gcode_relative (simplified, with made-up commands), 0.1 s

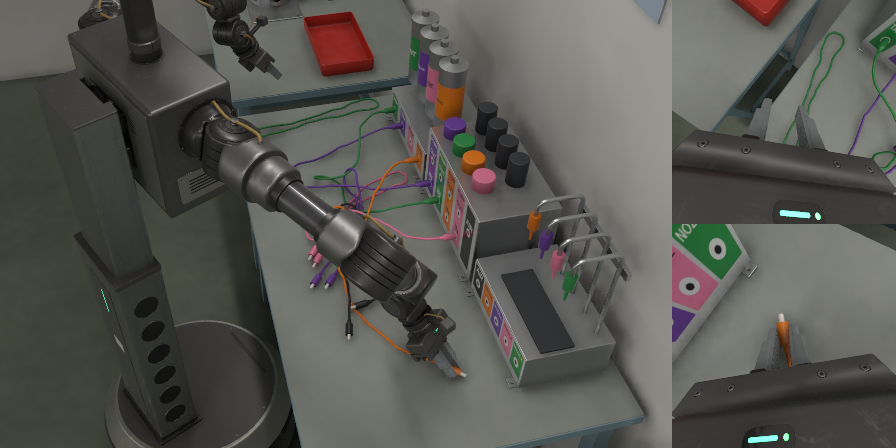R 307 -677 20, 23 -57 -79, -93 -38 0, 15. L 535 300 159, 58 0 -82, 0 -100 0, 34. Base. Camera -487 -1296 1420, 44 56 -70, 79 -62 -1

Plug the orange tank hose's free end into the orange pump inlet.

T1 G91 G1 X1.0 Y4.2 Z19.5 A0.0 B0.0 C1.5 S0.0
